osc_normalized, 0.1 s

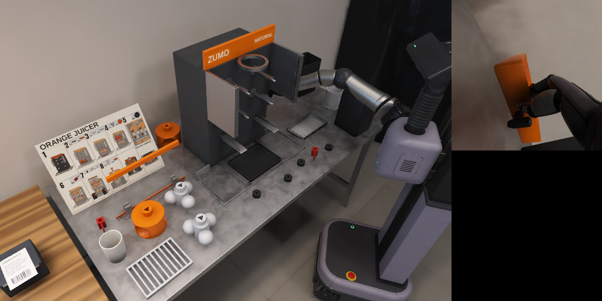R 676 -474 803, 13 -53 -84, 76 -48 43, 0, tips 13 32 104, 18 43 105, 4 44 105, -10 47 102. Base. Camera 417 1056 1775, 22 -70 -68, -96 -29 0

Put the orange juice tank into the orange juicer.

[-0.002, 0.002, 0.002, 0.000, 0.000, 0.000, 1.00, 0.000, 0.000, 0.000, 0.000, 0.000, 0.000, 0.000, 0.000, 0.000, 0.000, 0.000, 0.000, -0.057, 0.155, -0.026]
